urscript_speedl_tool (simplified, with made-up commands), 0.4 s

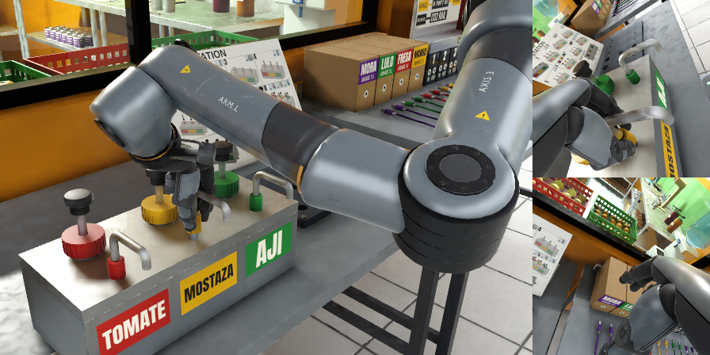R 348 76 1351, 0 100 -1, -49 1 87, 96, tips 17 -13 122, 29 106 123, 6 107 125, -18 107 121. L -93 383 671, 3 100 3, -30 3 -95, 12, tips 17 -32 123, 25 -61 124, 6 -61 124, -13 -42 57. Base. Camera 543, 1 43 90, 100 -3 0

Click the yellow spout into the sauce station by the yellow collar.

right: speedl(in_tool([0.000, 0.000, 0.000, 0.00, 0.00, 0.00]), a=5)
right: rq_move(0)
right: set_thumb([0.000, 0.000, 0.000])
right: set_index([0.000, 0.000, 0.000])
right: set_middle([0.000, 0.000, 0.000])
right: set_ring([0.000, 0.000, 0.000])
left: speedl(in_tool([0.000, 0.002, 0.011, 0.00, 0.00, 0.00]), a=5)
left: rq_move(255)
left: set_thumb([0.000, 0.000, 0.000])
left: set_index([0.000, 0.000, 0.000])
left: set_middle([0.000, 0.000, 0.000])
left: set_ring([0.000, 0.000, 0.000])
set_base([0.000, 0.000, 0.000])
